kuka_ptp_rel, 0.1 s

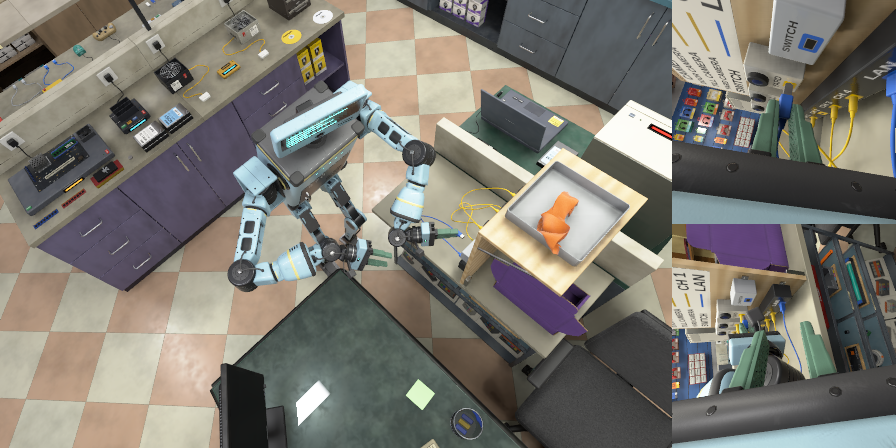R joints 108 54 -90 123 40 -34 118, 547 -98 296, 66 63 -41, 0 -55 -83, 34. L joints 120 2 -127 80 32 -113 38, 643 157 271, 68 73 1, 1 0 -100, 12. Torso joints 437. Base. Camera 970 -458 1677, -42 21 -88, 67 73 -14

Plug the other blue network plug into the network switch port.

R: PTP_REL {A1 4.05, A2 0.93, A3 -1.22, A4 0.98, A5 4.82, A6 -4.35, A7 -5.46}
L: PTP_REL {A1 -0.79, A2 -1.49, A3 0.21, A4 -2.71, A5 -0.13, A6 0.73, A7 -0.84}
L: GRIP(0.0)
